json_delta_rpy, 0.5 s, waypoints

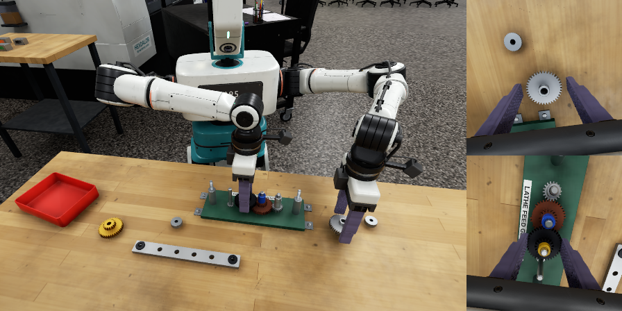R 441 2 44, 0 0 -100, 96 -29 0, 55. L 549 220 39, 0 0 -100, 96 -29 0, 76. Base. Camera 923 -80 568, -79 8 -61, 12 99 -2

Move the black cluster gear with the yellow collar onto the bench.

{"right": {"position": {"x": 0.2, "y": 0.2, "z": 57.1}, "rotation": {"roll": 0.1, "pitch": -0.2, "yaw": 0.0}, "grip": 0.35}, "left": {"position": {"x": -6.3, "y": -11.6, "z": 42.9}, "grip": 0.30}}
